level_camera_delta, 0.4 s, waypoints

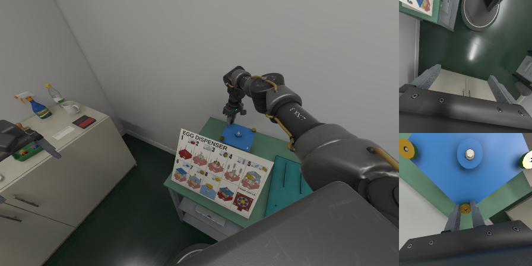R 186 590 647, 0 100 0, -81 0 -58, 23. L -403 317 166, 0 100 0, -39 0 -92, 110. Base. Camera 755, 0 73 69, 100 0 0

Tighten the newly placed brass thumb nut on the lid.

R501499500500607500494 L500500500 B500500500
